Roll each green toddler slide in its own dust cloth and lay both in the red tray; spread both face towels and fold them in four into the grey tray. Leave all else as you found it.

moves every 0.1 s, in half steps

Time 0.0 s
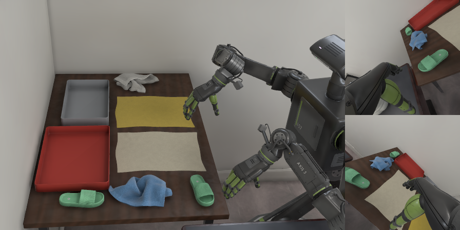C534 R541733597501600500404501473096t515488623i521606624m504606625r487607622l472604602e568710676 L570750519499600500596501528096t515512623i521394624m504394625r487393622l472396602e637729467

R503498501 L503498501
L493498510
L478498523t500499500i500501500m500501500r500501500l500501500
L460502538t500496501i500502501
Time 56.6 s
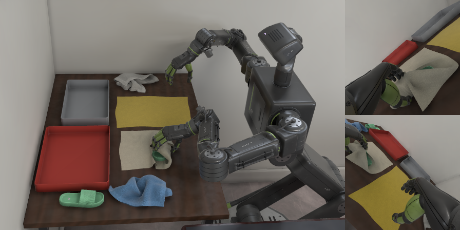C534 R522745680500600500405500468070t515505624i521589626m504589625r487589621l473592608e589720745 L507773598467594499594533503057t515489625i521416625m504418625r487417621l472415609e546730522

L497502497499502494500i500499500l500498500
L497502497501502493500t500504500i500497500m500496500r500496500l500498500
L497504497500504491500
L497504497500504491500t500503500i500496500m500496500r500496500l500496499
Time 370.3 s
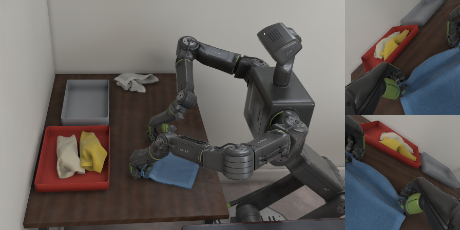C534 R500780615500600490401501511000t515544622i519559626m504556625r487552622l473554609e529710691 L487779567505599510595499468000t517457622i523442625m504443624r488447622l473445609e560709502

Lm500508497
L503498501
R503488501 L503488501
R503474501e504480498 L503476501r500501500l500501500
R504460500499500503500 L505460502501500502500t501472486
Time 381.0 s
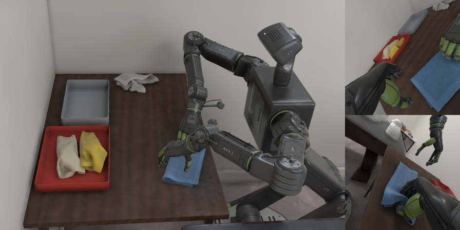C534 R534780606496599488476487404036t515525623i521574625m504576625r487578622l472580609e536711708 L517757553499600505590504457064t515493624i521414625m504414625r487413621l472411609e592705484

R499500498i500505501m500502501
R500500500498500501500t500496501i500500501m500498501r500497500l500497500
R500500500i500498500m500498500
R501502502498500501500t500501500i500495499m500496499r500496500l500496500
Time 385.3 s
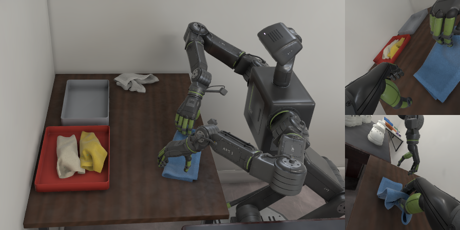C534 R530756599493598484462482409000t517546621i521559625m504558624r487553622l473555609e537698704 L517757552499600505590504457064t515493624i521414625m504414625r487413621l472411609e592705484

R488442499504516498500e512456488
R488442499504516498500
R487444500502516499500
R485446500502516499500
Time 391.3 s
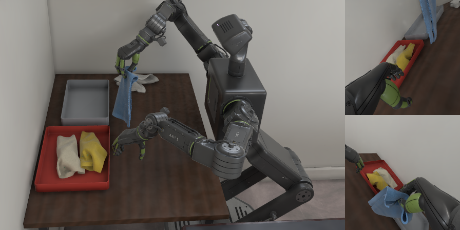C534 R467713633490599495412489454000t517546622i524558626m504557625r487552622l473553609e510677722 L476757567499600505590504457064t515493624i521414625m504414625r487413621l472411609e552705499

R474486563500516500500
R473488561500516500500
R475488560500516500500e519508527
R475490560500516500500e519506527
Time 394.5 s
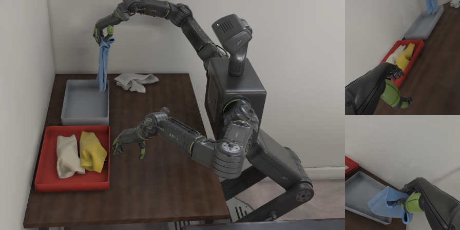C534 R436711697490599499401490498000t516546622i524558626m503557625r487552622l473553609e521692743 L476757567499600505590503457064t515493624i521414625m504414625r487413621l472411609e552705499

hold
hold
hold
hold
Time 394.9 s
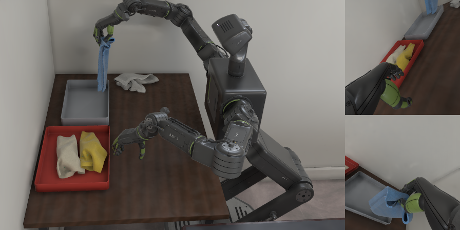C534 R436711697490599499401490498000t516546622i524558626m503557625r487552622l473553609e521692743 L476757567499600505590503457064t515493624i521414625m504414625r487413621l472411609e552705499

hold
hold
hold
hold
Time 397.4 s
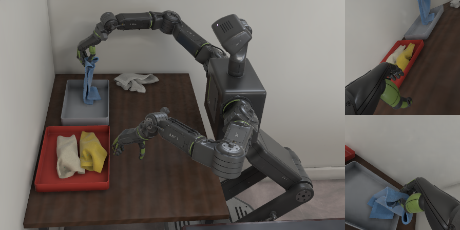C534 R416739699503600500400503493000t516546622i524558626m503557625r487552622l473553609e508699735 L476757567499600505590503457064t515493624i521414625m504414625r487413621l472411609e552705499

R469530494499496498500
R469530494499498503500
R472530495500498504500
R473530495500496504500
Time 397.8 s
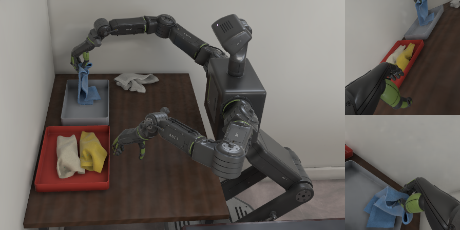C534 R409747698502600500400502490000t516546622i524558626m503557625r487552622l473553609e503702731 L476757567499600505590503457064t515493624i521414625m504414625r487413621l472411609e552705498

R479524497500496504500
R486516498
R493506499
hold
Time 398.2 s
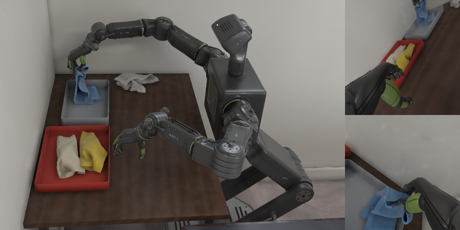C534 R406750698500600500401500489000t516546622i524558626m503557625r487552622l473553609e501704729 L476757567499600505590503457064t515493624i521414625m504414625r487413621l472411609e552705498

hold
hold
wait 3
R504488500
R509478500499500503500
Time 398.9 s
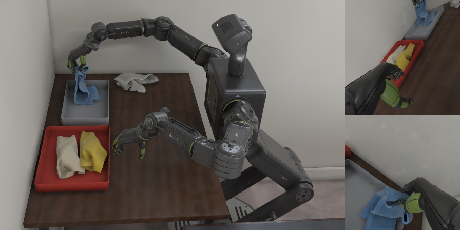C534 R406750698500600500401500489000t516546622i524558626m503557625r487552622l473553609e501704729 L476757567499600505590503457064t515493624i521414625m504414625r487413621l472411609e552705498

R511468499500500504500
R511460499501502506500e511480506
R508454498499502507500e511478504
R508454498498502505500
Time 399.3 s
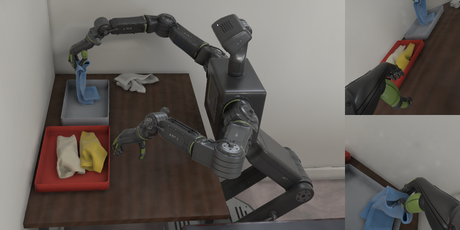C534 R407743698496600500401496490000t516546622i524558626m503557625r487552622l473553609e504700731 L476757567499600505590503457064t515493624i521414625m504414625r487413621l472411609e552705498

R506458499500502504500
R504458498500502504500
R502458495501502506500
R499456494499502507500
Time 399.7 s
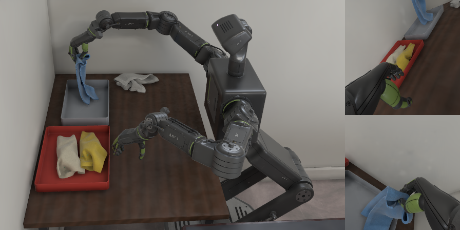C534 R408734697493600499401493491000t516546622i524558626m503557625r487552622l473553609e505697731 L476757567499600505590503457064t515493624i521414625m504414625r487413621l472411609e552705498

R497456495499504507500
R495456494501504506500
R490458493501504506500
R490460492498504505500
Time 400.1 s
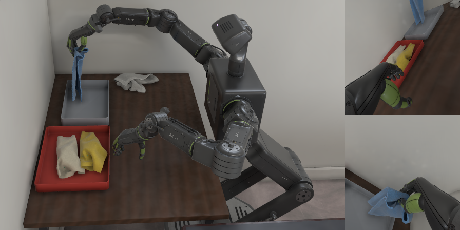C534 R406724696487599499401487494000t516546622i524558626m503557625r487552622l473553609e505694729 L476757567499600505590503457064t515493624i521414625m504414625r487413621l472411609e552705498

R490468493498502505500
R493476494500502504500
R497486499
hold
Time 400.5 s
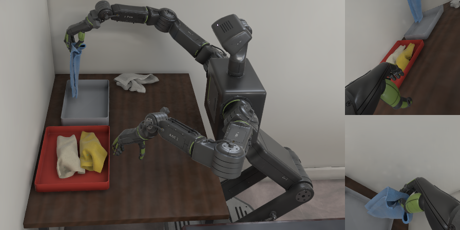C534 R404719694484599499401484496000t516546622i524558626m503557625r487552622l473553609e504693727 L476757567499600505590503457064t515493624i521414625m504414625r487413621l472411609e552705498

hold
R502498499
hold
hold
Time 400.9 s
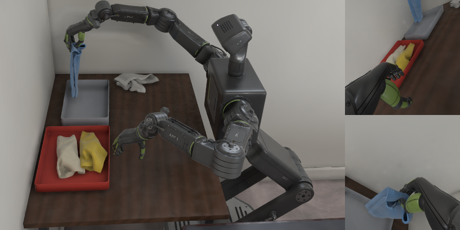C534 R404719694484599499401484496000t516546622i524558626m503557625r487552622l473553609e504693727 L476757567499600505590503457064t515493624i521414625m504414625r487413621l472411609e552705498

hold
R503506501
R504516500
R510526502
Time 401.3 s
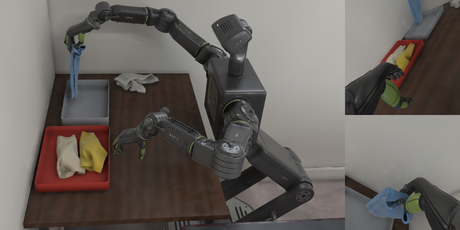C534 R404721694484599499401484496000t516546622i524558626m503557625r487552622l473553609e504693727 L476757567499600505590504457064t515493624i521414625m504414625r487413621l472411609e552705498

R515528504500498500500
R525528506
R534526506500498500500
R535526508500498500500
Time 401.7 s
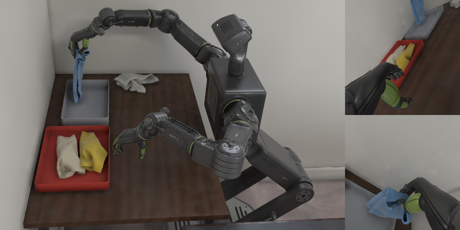C534 R409728695484599499401484495000t516546622i524558626m503557625r487552622l473553609e507696733 L476757567499600505590503457064t515493624i521414625m504414625r487413621l472411609e552705498

R532528507500498500500e523506527
R531528506
R530526504
R530528504500498500500
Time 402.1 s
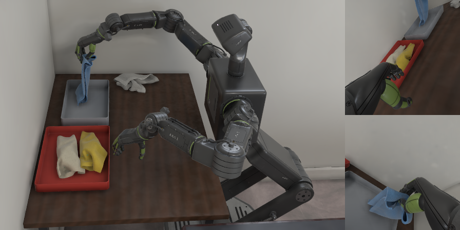C534 R415734697484599499401484494000t516546622i524558626m503557625r487552622l473553609e512698739 L476757567499600505590504457064t515493624i521414625m504414625r487413621l472411609e552705498

R531528506
R531528506
R530528504
R528528505500498500500
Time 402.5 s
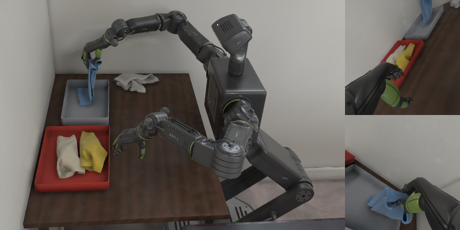C534 R421740698484599499402484493000t516546622i524558626m503557625r487552622l473553609e517702744 L476757567499600505590503457064t515493624i521414625m504414625r487413621l472411609e552705498

R530528504
R530528504500498500500
R528526503
R523522503499498498500
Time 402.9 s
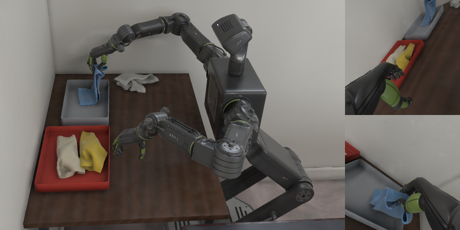C534 R428747698484599499402484491000t516546622i524558626m503557625r487552622l473553609e521705748 L476757567499600505590503457064t515493624i521414625m504414625r487413621l472411609e552705499

R518514501
R511506499
R504500500
hold
hold
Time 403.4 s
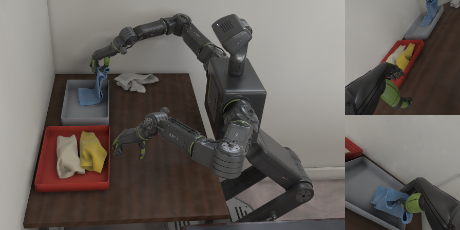C534 R430750699485599498402485491000t516546622i524558626m503557625r487552622l473553609e522707749 L476757567499600505590503457064t515493624i521414625m504414625r487413621l472411609e552705499

R497490499501502502500
R490482498
R482472495500504500500
R478466495500506500500
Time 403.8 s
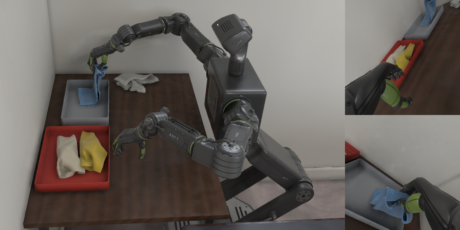C534 R427746698485599499401485493000t516546622i524558626m503557625r487552622l473553609e520705747 L476757567499600505590503457064t515493624i521414625m504414625r487413621l472411609e552705499

R475462494500506500500
R474462496500506500500
R474462496501508502500
R476464496501508502500e481478478
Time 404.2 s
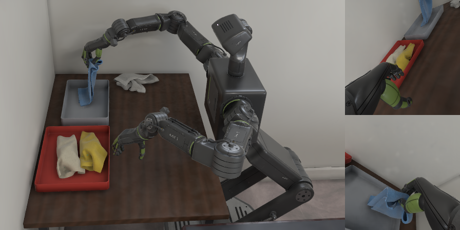C534 R421738697484599500401484498000t516546622i524558626m503557625r487552622l473553609e516701743 L476757567499600505590503457064t515493624i521414625m504414625r487413621l472411609e552705499

R475464494498506501500e483476477
R473464495498506501500
R472462495501506502500
R471460494501508502500
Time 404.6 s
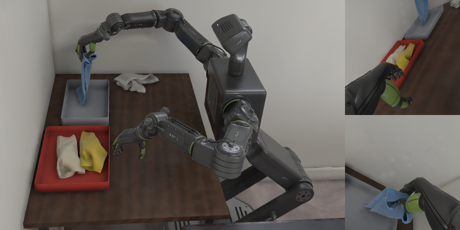C534 R415732696484599500401484502000t515546622i524558626m503557625r487552622l473553609e511697737 L476757567499600505590503457064t515493624i521414625m504414625r487413621l472411609e552705499

R468460493500508500500
R468460493500506500500
R470462492500506500500
R472466493500506500500
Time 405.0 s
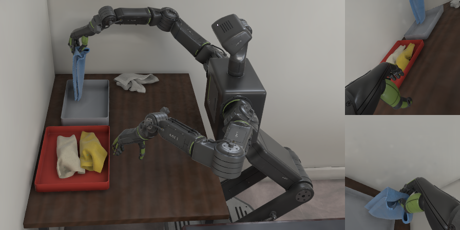C534 R408723695485599501401485507000t515546622i524558626m503557625r487552622l473553609e506693729 L476757567499600505590503457064t515493624i521414625m504414625r487413621l472411609e552705499

R476476496501506502500
R479486497501506502500
R481494498
R487502500
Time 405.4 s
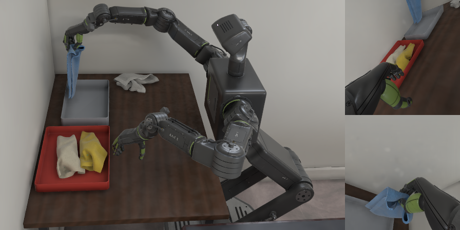C534 R402720694484599502402484511000t515546622i524558626m503558625r487552622l473553609e502691724 L476757567499600505590504457064t515493624i521414625m504414625r487413621l472411609e552705498

R491508500
R496512502
R503516501
R510522502
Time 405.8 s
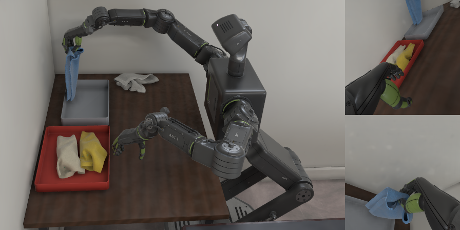C534 R401723694484599502402484511000t515546622i524558626m503558625r487552622l473553609e501693723 L476757567499600505590503457064t515493624i521414625m504414625r487413621l472411609e552705498

R512526503
R513530505
R518530505
R524530504
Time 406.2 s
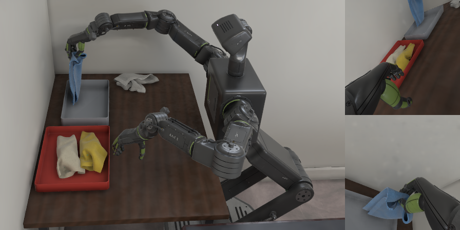C534 R404731695484599502402484511000t515546622i524558626m503558625r487552622l473553609e503695727 L476757567499600505590504457064t515493624i521414625m504414625r487413621l472411609e552705498

R530530504
R533530505500498500500
R536530506e521506528
R536530506
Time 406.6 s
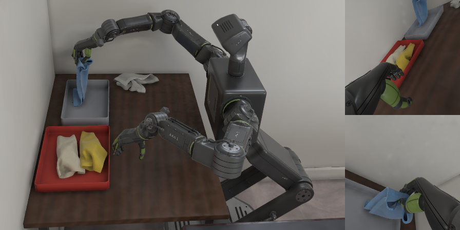C534 R410737695484599502402484510000t515546622i524558626m503558625r487552622l473553609e507697734 L476757567499600505590504457064t515493624i521414625m504414625r487413621l472411609e552705498

R533528505499498498500
R533530505
R533530505500498500500
R530528504500496500500
